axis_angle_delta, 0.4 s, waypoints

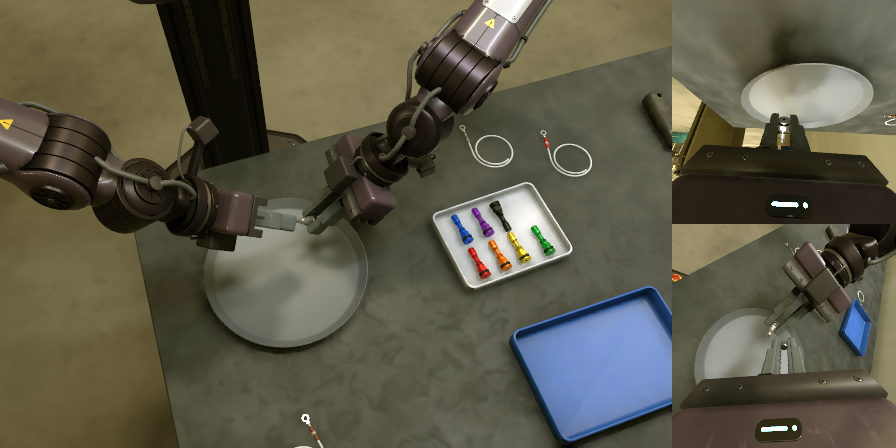R 445 -1 119, 0 73 -68, 63 53 57, 9. L 427 49 66, -1 -65 -76, 100 -3 2, 15. Base. Camera 837 -70 824, -45 17 -88, 32 95 1

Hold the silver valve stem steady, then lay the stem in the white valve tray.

right position: 0.1 2.2 -0.5; rotation: -0.01 -0.71 0.70 1.8; gripper: 0.0
left position: 1.9 2.7 0.3; rotation: -0.97 0.13 0.20 9.6; gripper: 0.0
base: 0.0 0.0 0.0
